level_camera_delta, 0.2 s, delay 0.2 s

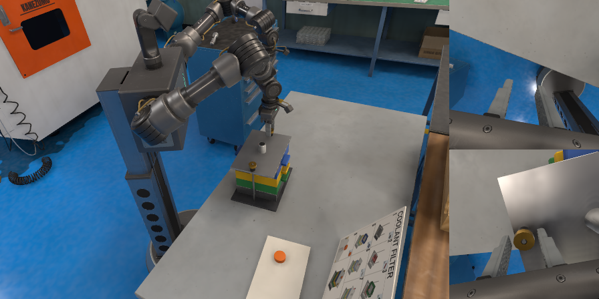R 118 821 1090, 0 100 0, -40 0 -92, 41. L 148 764 1450, 0 100 0, -37 0 -93, 35. Base. Camera 1041, -6 64 77, 100 9 0

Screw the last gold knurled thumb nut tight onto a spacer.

R500500500500500500460 L500500500
